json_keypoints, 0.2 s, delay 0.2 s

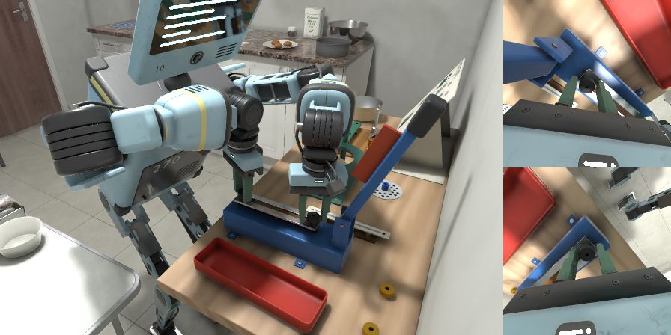R 403 -32 949, 0 0 -100, -94 33 0, 35. L 577 4 949, 0 -1 -100, -76 -66 0, 35. Base. Camera 874 -506 1434, -58 62 -53, 74 68 -1
{"right": {"points": [403.2, -32.1, 1068.9, 429.1, -41.5, 948.9, 377.0, -23.3, 948.9]}, "left": {"points": [576.5, 5.0, 1068.7, 556.2, -13.8, 948.7, 597.9, 22.3, 948.6]}, "base": [0.0, 0.0, 0.000]}

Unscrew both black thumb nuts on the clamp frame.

{"right": {"points": [403.1, -31.8, 1069.1, 423.0, -39.1, 949.1, 382.9, -25.1, 949.1]}, "left": {"points": [576.5, 5.1, 1068.7, 561.8, -8.9, 948.7, 592.4, 17.6, 948.7]}}
